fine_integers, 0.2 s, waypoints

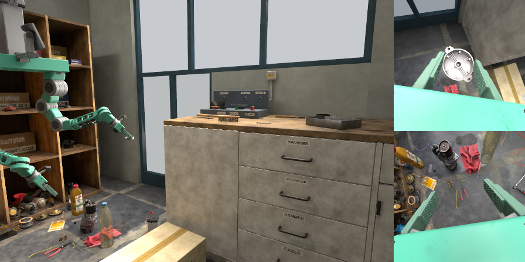R 335 -41 424, -6 57 -82, 100 -2 -9, 104. L 451 492 672, 36 59 -73, 85 -52 0, 63. Base. Camera 1808 -751 988, -53 84 -15, 85 53 -1
33526,-4117,42437,-18959,-18020,-5030,10400,45088,49225,67224,-22894,-12765,-9103,6290,0,0,0

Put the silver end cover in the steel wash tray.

33541,-4091,42443,-18951,-18025,-5026,10400,49954,55209,75246,-22226,-13402,-8929,5199,-20,-5,1
